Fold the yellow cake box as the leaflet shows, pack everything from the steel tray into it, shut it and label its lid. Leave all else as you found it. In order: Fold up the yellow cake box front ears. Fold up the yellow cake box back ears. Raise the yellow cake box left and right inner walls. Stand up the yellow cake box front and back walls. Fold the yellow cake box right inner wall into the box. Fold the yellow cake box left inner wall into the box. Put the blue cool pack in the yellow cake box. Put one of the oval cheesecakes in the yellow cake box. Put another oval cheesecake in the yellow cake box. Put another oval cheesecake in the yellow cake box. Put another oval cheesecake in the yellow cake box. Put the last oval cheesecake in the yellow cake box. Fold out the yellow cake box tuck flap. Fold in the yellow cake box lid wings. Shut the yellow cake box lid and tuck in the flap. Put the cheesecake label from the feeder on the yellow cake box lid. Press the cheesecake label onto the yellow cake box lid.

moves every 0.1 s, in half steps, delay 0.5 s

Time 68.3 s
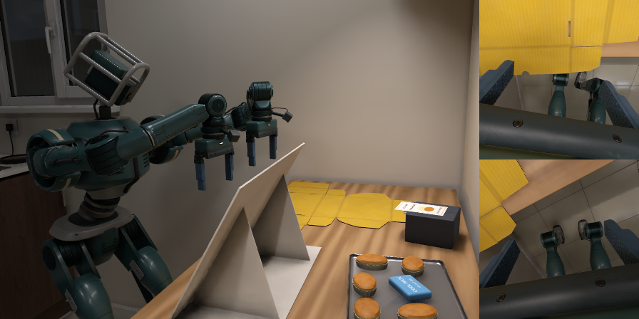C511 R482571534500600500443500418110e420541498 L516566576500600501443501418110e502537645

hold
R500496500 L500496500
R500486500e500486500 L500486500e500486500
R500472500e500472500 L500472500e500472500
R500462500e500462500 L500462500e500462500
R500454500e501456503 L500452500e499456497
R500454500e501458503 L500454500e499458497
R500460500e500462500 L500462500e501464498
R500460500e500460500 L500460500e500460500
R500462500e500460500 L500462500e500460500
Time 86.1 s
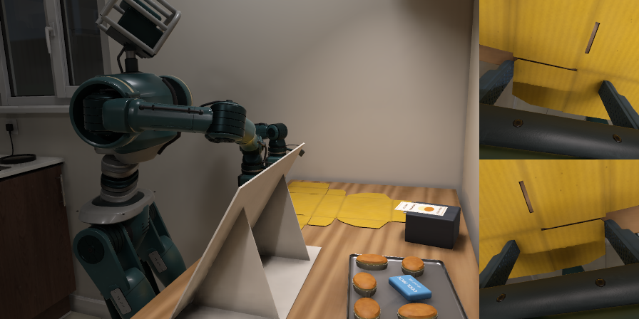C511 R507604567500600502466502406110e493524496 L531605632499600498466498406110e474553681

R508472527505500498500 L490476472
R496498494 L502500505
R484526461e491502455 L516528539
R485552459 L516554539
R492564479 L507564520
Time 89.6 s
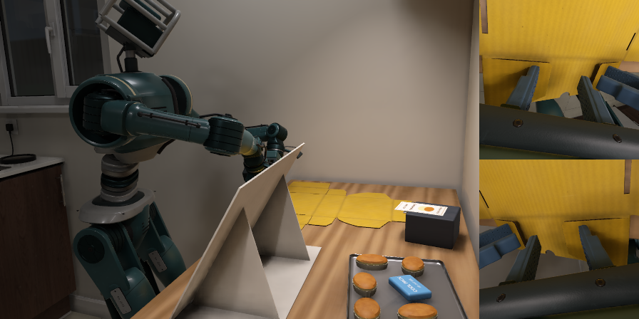C511 R516599590517587546470549418050e491532493 L523599609484588454470452418051e471559678

R488410451498500499500e493440447 L521410548501500498500
R489416445495500502540e489440450 L525414548505500498540
R510438432488500503540e487448455 L551438544511500496540
R533464418482500505540 L577466540516500494540
R552488414478500506540 L594490530519500491540
R563504420476500505537 L599506519522500490534
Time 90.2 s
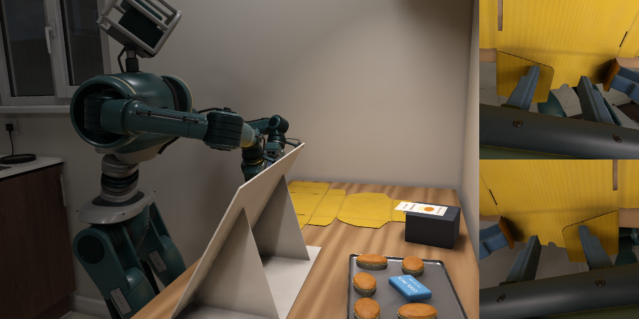C511 R514589585517588545470548417050e491528489 L525590614484588455470452418050e472555680

R573522436475500507500 L598524501522500490500
R582534451477502508500 L594536484523498488500
R585540458476502505500e521508553 L593542477523498488500
R587542461476500505500 L593544472523498488500
R586542463476500505500 L591544472523500488500
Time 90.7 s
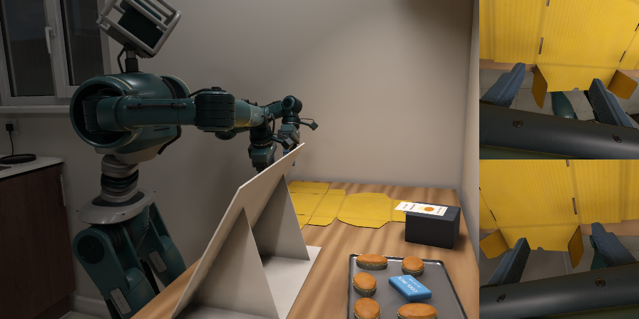C511 R522578565514594532469535411085e487516478 L543578625489594467468465412088e483549676

R580540465479502504500 L584542473521500487500
R551524478487502501500 L553526484513500490500
L518508495506500496500
hold
hold
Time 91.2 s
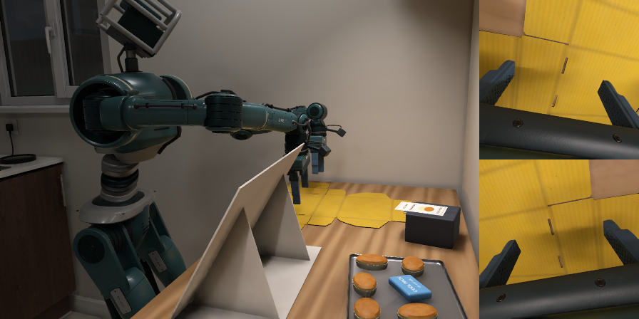C511 R545587552507599511467512406108e491518488 L569588620499599486466487407108e500547657

hold
hold
R501538503 L504540502
R503572503 L506574502
R503568503e499534522 L504568502
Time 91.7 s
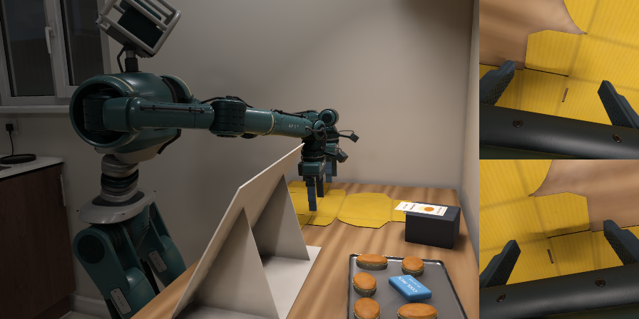C511 R553592549506600503466505406108e494522499 L578592617503600494466496406108e506544645

R501540503 L504540502
R499518502 L500516500
L500512500
hold
hold
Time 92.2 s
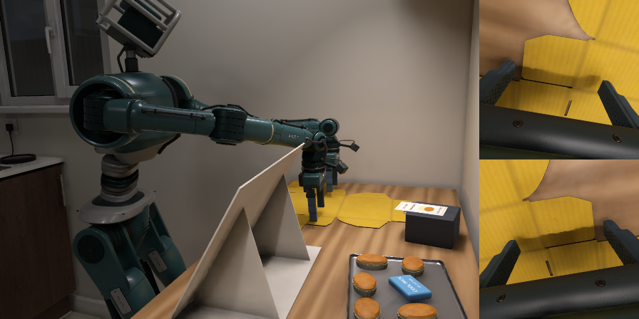C511 R554601549506600503466505406108e493527501 L579602618503600494466496406108e506546643

R503506512502500501500 L497506488
R508504523 L492504479
R508502523 L492502479
R503500512
R502494512 L498496490
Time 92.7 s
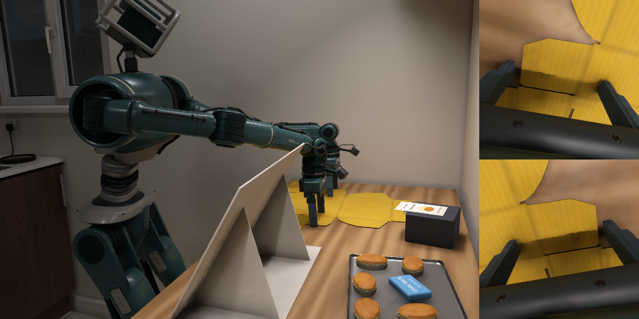C511 R554604549507600502466504406108e493529504 L579604618504600496466497406108e506548642

R502486512 L496486489
R503470514 L496470485
R503458519 L495458481
R505454524 L493456475
R507456529 L491458470
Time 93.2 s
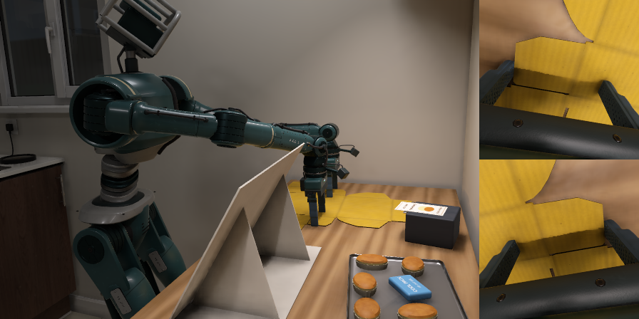C511 R555604551506600501466502406110e493529507 L578604616504600496466498406110e505548642

R510462533 L490464467
R508474527 L492474473
R496498494e501490478 L504500506
R484526461 L516528539
R487554460 L514554539
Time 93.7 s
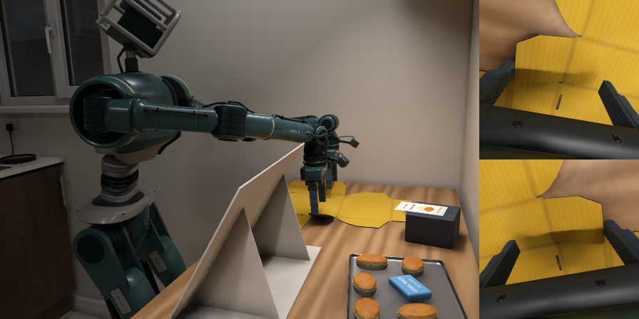C511 R556595553506600501466503406110e494526507 L578595614504600496466498406110e506546643

R492566479 L507566520
R496544494 L502546510
R499514497 L501514503
hold
R500500500
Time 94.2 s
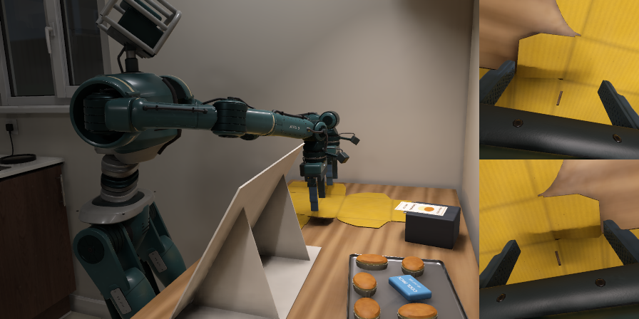C511 R555595551507600502466504406108e494523505 L579595616503600495466496406108e506545643

hold
R501500503 L500500500
R504500515 L497500488
R509496525 L493496475497500501500
R508476527509500495500 L492476473490500502500
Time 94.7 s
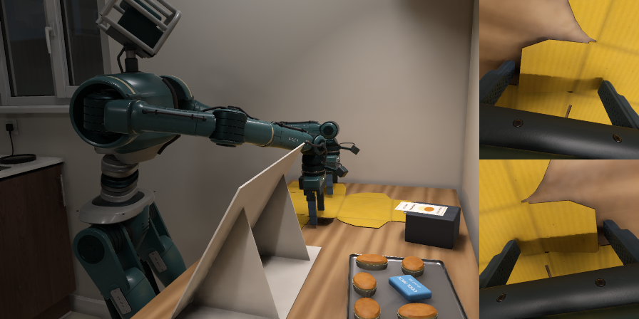C511 R554602550507600502466504406108e493528503 L579603617503600494465496406108e506548642

R508452527519500491500 L490452474482500507500e502484510
R511444535528500490500 L487444464474502510500
R514446539530500491500e496482468 L488448462469502511500
R515450537531500489500e496488468 L487452464469500511500
R513458536532500487491e497500471 L487458464469500511490
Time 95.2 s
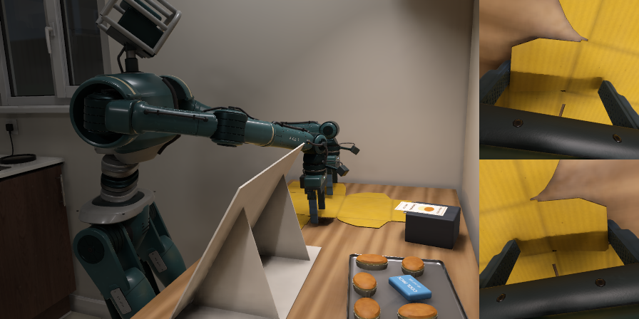C511 R555602553506600502466504406110e493529507 L578602615503600493466495406110e505548642

R515476537524500491500e499508493 L486474461477500508500
R514494539513500495481e503512519 L484492461487500505483
R513510540510498498500e503512529 L485510463489500504500
R512520533508500497481e502518527 L490520467492500503482
R510532526508500497500e499526523 L491532470492500503500
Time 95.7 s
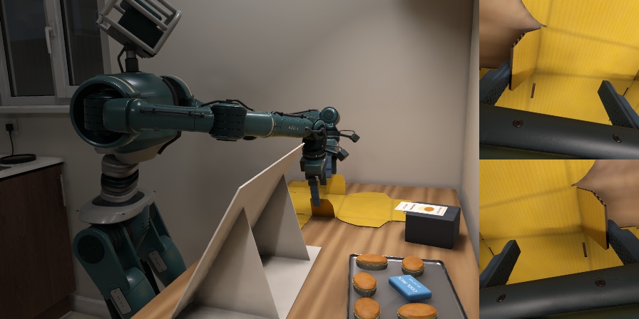C511 R558587562516595528467532411108e493524498 L575588606494595469467469411107e506545643

R510542526509500495483 L490542474492500503483
R507550518509500495500 L493552482492500503500
R503552512508500497500 L496554489492500503500
R503536503 L498534495495500502500
hold
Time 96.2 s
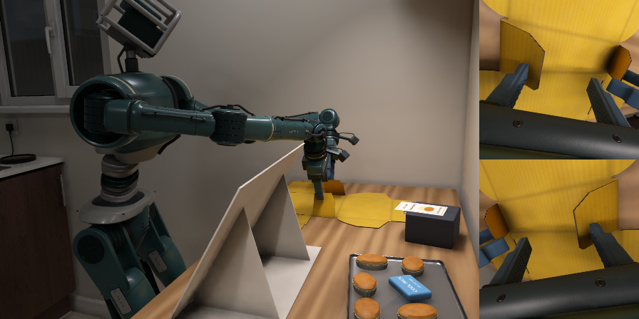C511 R562588572520590539469544415072e493527502 L571589596490590457469457416073e506548641

hold
R502514501502500501491 L500512500499500502491
hold
hold
R504508506 L497508492
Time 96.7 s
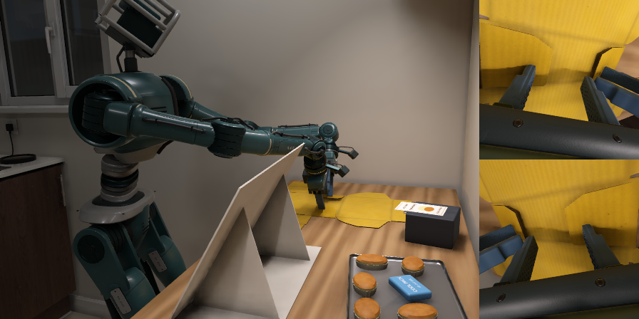C511 R563598575522587545471550418059e492535506 L570598592488587452469451418060e504552638

hold
hold
R497470486501500498500 L505470513
R488430467 L513430536499500502500
R480408450498500499500e500440424 L517408551503500499500
R471412446495500502540 L510412557507500499540
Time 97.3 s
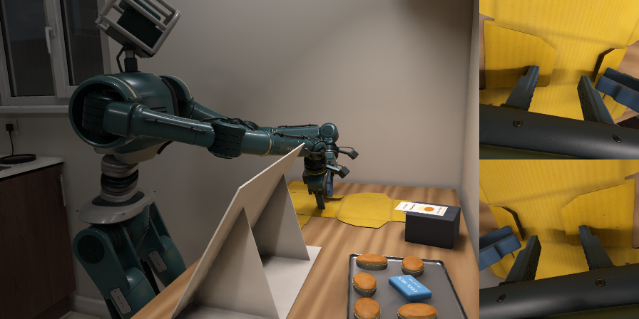C511 R563598575521587544470549418050e492535506 L570599593489587453470452418051e504552638

R454436441488500508540 L502438575514500497540
R435462435480498511540 L494464595522500494540
R418486432475498513540 L483488604525502493540
R413508434474498515535 L476510605529502493535
R414534441471500516500e485478465 L472536599529500493500e463510565
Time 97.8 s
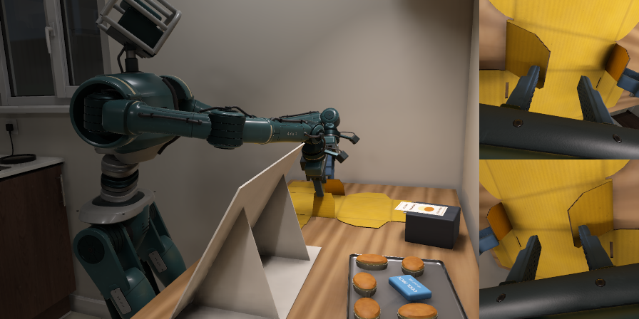C511 R559584567522588543470548417051e492528495 L573584601488588454469453417051e506546642

R415552450471500516500e490486478 L470554589529500493500e458514562
R417560455472498514500e493496486 L467562586529502493500
R424558459475498513500 L469558578527502494500
R455536474485500509500 L482534547517500496500
R484512491494500504500 L495510515
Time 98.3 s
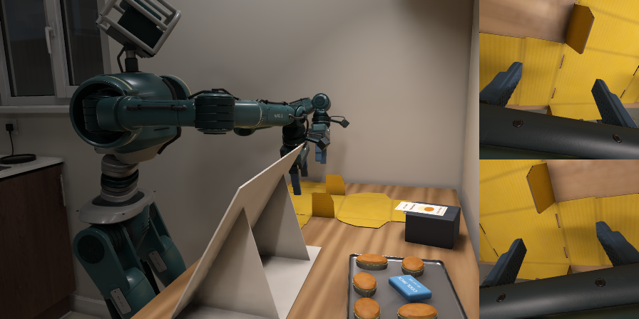C511 R540579549512596524467527409095e488517478 L569579627494597475467475409095e502543656

hold
hold
R499538502 L498538499
R497574501 L496574498
R497568501 L496570498
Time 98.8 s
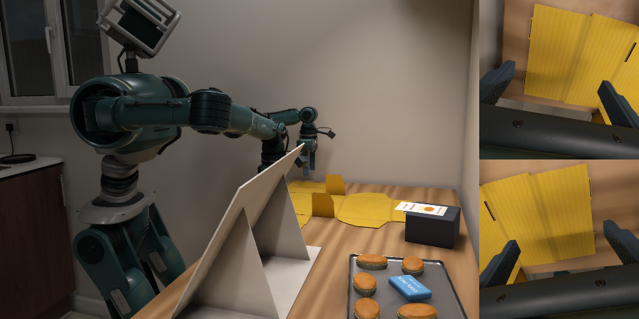C511 R523591540502600504466505406108e485516474 L562592646499600496465496406108e492547669

R499540502 L498540499
R500518500 L498516499
R500506500 L498508499
hold
hold
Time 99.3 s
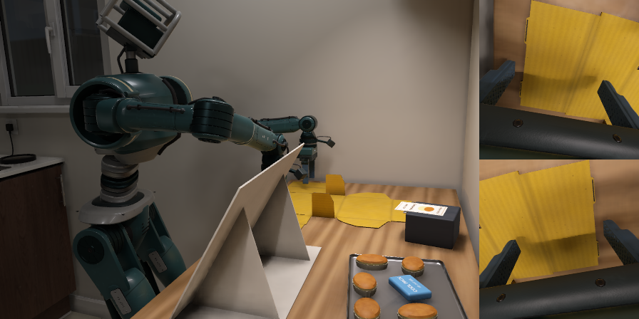C511 R522601540501600504466504406108e486521475 L562602646498600496465496406108e491549669

R503504512 L494504489
R508504523 L490504478
L493502482
R503502512 L496502489
R504494511 L496496489
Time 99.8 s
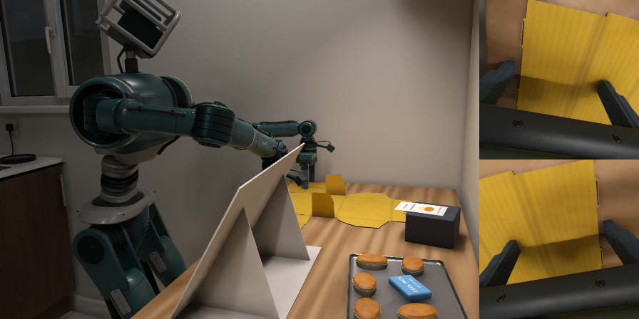C511 R522604540502600503466503406108e487523476 L562605645499600497465497406108e490551668

R503486512 L497486488
R504470515e503480503 L496470485
R505458519 L495460481
R508452527 L492456473
R510452533 L491456466
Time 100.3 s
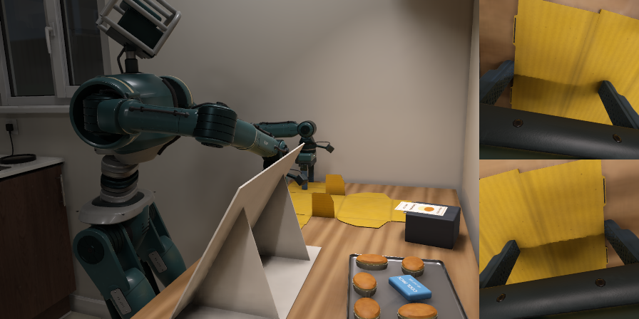C511 R523604542501600502466502406110e488524479 L561605644500600498465498406109e490552668

R512456538 L489462460
R512470533 L490474467
R498500495 L504502506
R483530453 L517532542
R483560453e481526459 L517560542
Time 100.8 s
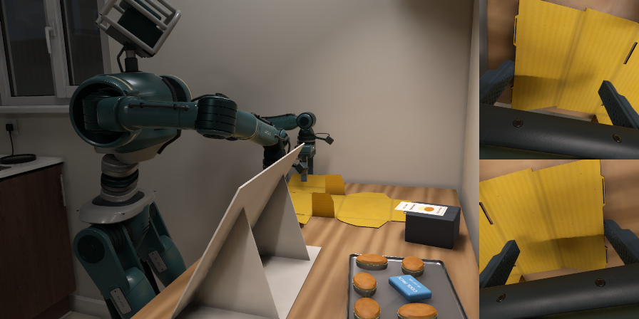C511 R524595544501600502466502406110e488519479 L560595642500600498466498406110e490549669

R491572476e491530485 L509572524
R497550492 L504552511
L501518503
hold
R500500500
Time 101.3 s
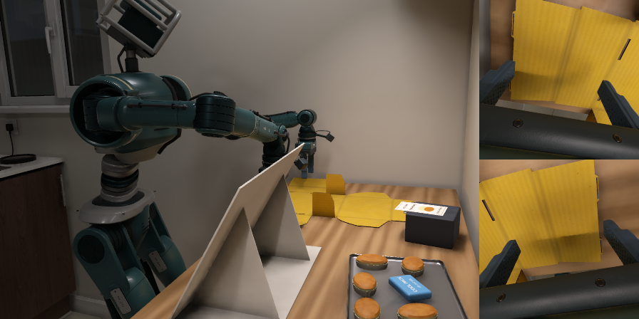C511 R523595542502600503466504406108e487518477 L561595643499600497465496406108e491548669

R501500503
R508502517 L501502494
R514500528 L500500485
R510494522 L499494487
R506484511 L498484490
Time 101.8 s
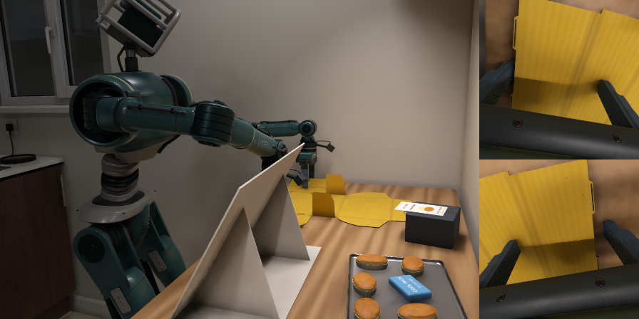C511 R522604540502600504466504406108e486523476 L561604645499600496465496406108e490551668

R504468515510500498500 L496468485492500503500
R507454520516500494500 L493456480484502506500
R508448523521500492500 L493450475479502508500
R509448524524500491500e488484473 L491448475476500509500
R509448524524500491500e489482476 L490450472475500509500
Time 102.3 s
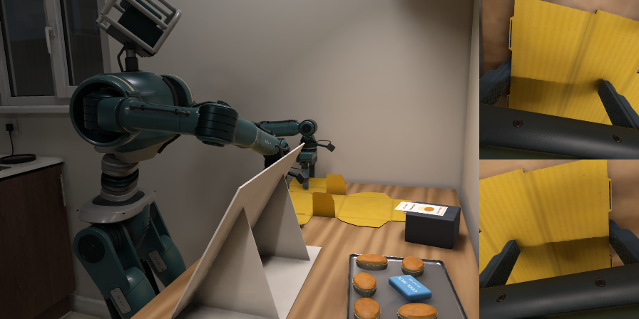C511 R524603543501600503466503406109e488523479 L561603644499600497466497406109e490551667

R510448528524500491500 L489450471475500509500e506490502
R511450531523500492500 L489452469476500509500
R511458531523500492500 L489458469479500508500
R509490524516500494500 L491488475484500506500
R506520516511500496500 L496520485490500502500
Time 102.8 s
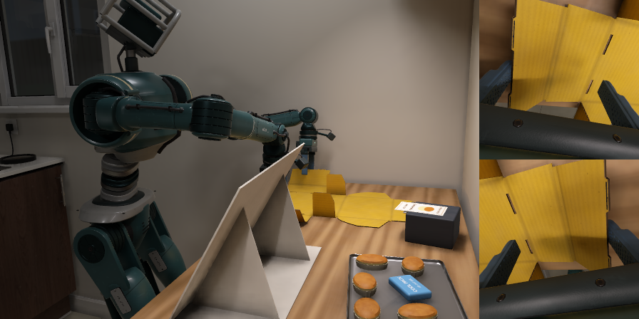C511 R526590548508598519467520408108e486520475 L560591639493598481466480408108e492548668

R504534511507500499500 L498534490492500503500
R503532508507500499500 L498532490492500503500
R502520505 L497522492
R501508503
hold
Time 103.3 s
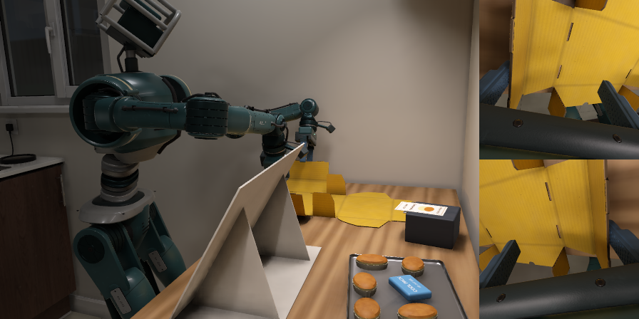C511 R528582555514592536468538413108e484518471 L557582632487592464468462413108e493547667

hold
R508474521 L494478478
R517450540 L488452458
R522446555 L483448445e507492499
R522458560501500498490 L480458441497500501491e506486502
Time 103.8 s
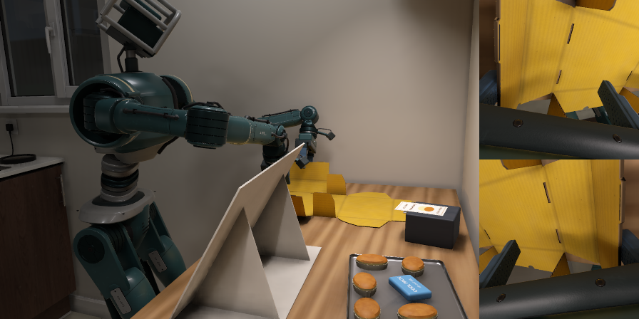C511 R529587557514591539469542415109e484523471 L557588631486591461469458415108e492549667

R522472564 L479472438e504492500
R522484560 L479486443
R513494536 L487494464
L495498487
R502500501
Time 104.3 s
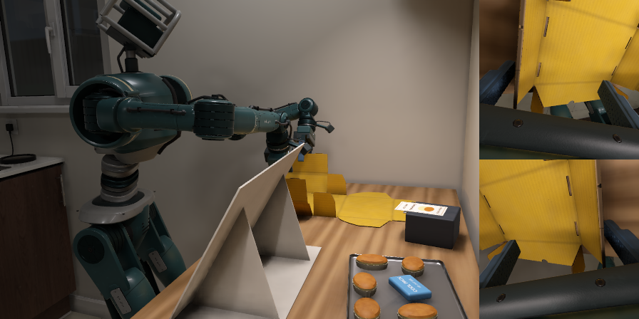C511 R532579565514591539468541415108e487520477 L554579622486591461469459415108e493548666

hold
hold
hold
R489494460491502490500 L516494539508500497500
R477484422480504481500e479454443 L529486578514500493500
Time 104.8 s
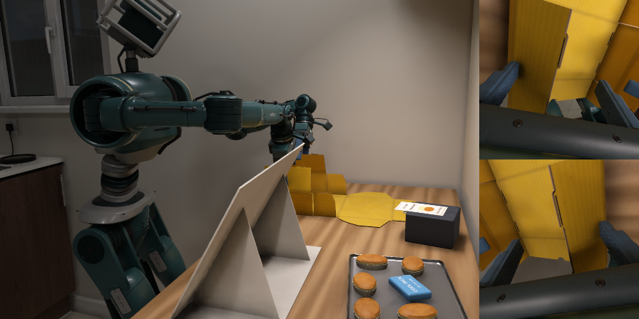C511 R536575575515591539469542415099e491519488 L550576612485591461469458415099e494548665

R474470413476506479500e473440441 L532472588516500494500e502452525
R476462420476506479460 L532464581516500494460e510446517
R474464434475508478460 L544468554519500491460
R469474456475508478460 L554484517522500490460
R460496496474506480460 L559506475521500492460
